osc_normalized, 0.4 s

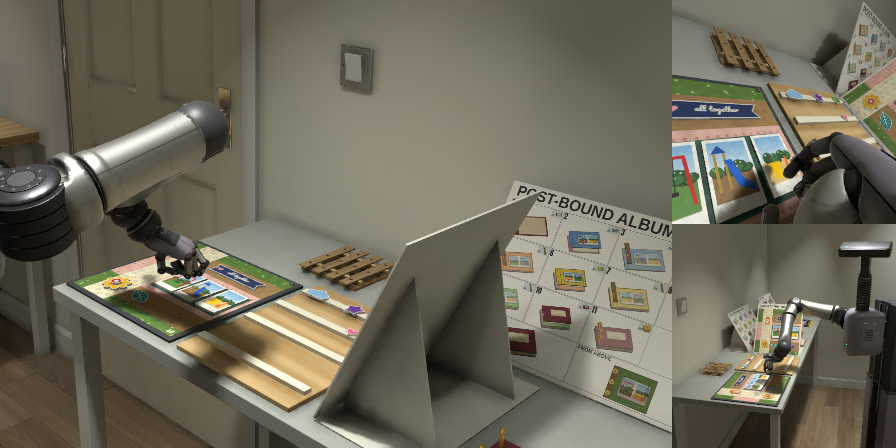R 507 -99 857, 25 7 -97, 25 -97 0, 18, tips 14 19 91, 14 61 92, 5 37 62, -8 34 55. Base. Camera -723 -888 1509, 87 35 -35, 38 -92 3

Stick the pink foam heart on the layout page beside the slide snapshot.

[-0.012, -0.577, 0.012, 0.006, -0.002, 0.083, 0.56, 0.000, 0.000, 0.000, 0.000, 0.000, 0.000, 0.000, 0.000, 0.000, 0.000, 0.000, 0.000, 0.000, 0.000, 0.000]
